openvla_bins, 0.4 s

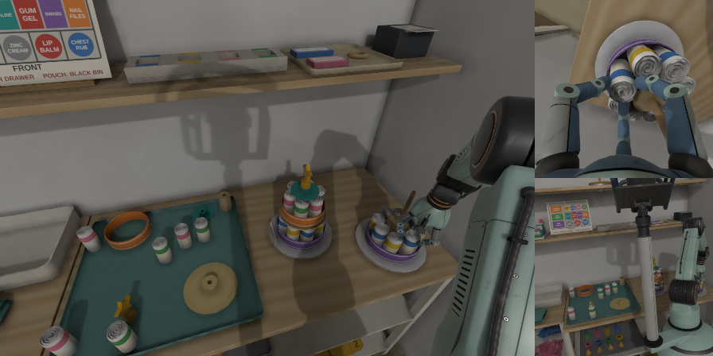R 444 171 759, -3 72 69, -28 -67 69, 39, tips 0 -29 146, 23 13 146, -23 13 146. Base. Camera 729, 0 -78 -63

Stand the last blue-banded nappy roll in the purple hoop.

128 128 128 128 128 128 83 128 116 131 139 136 131 116 136 131 128 128 128
